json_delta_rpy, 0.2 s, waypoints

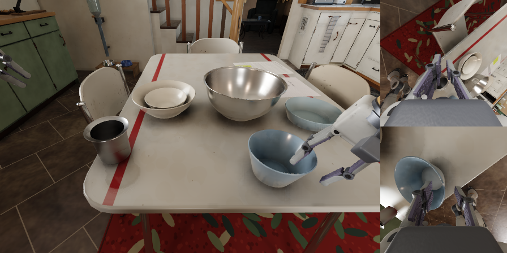R 411 -227 84, 21 22 -95, -67 -68 -31, 50. L 538 420 201, 41 -27 -87, 78 -39 49, 12. Camera 164 5 360, 79 4 -61, 6 -100 0

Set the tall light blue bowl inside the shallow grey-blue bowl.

{"right": {"position": {"x": 2.9, "y": 2.1, "z": -11.0}, "rotation": {"roll": 0.1, "pitch": -0.2, "yaw": 0.0}}, "left": {"position": {"x": 0.0, "y": 0.1, "z": -0.1}}}
